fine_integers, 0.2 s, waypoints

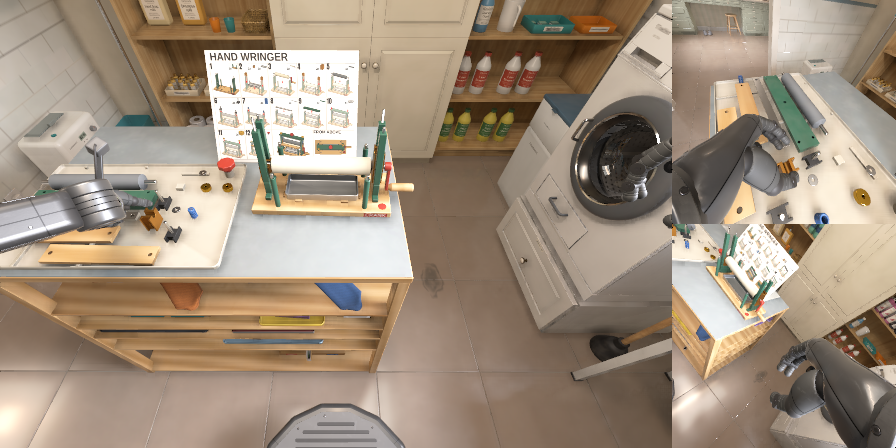R 330 -401 1163, 0 0 -100, 94 34 0, 33, tips 15 23 125, 23 71 126, 6 71 126, -10 40 66, -22 39 59. L 549 461 933, 64 -16 -75, -10 -99 12, 42, tips 15 -18 125, 23 -76 125, 6 -75 125, -10 -40 66, -21 -39 60. Base. Head 0 50. Camera 71 -1 1439, 64 0 -77, 0 -100 0
32969,-40064,116319,-18063,-25676,65,3259,1499,2302,12454,2348,7063,12563,626,7059,12569,-1008,4001,6577,-2159,3924,5935,54940,46082,93261,28069,-786,10264,4242,1484,-1823,12471,2348,-7601,12546,627,-7529,12527,-993,-4011,6617,-2124,-3899,5962,0,0,0,-6,8733

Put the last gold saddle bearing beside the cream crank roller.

32998,-39975,116340,-18064,-25685,86,3236,1504,2264,12453,2347,7034,12562,623,7063,12566,-1009,4000,6585,-2145,3940,5942,54926,45972,92212,28059,-776,10259,4239,1496,-1798,12473,2345,-7581,12470,625,-7472,12530,-1000,-4012,6629,-2059,-3904,5965,2,6,2,-3,8727
